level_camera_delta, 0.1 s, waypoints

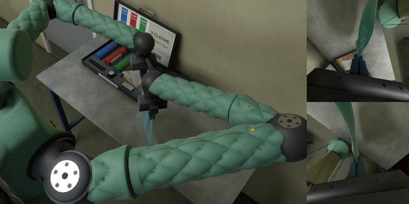R 27 991 689, 0 100 -1, 98 0 18, 2. L -14 986 911, -1 100 5, -98 0 -20, 2. Base. Camera 1317, 3 79 61, 100 -3 0

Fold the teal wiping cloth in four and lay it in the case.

R498500499498501500502 L499502501500502500502
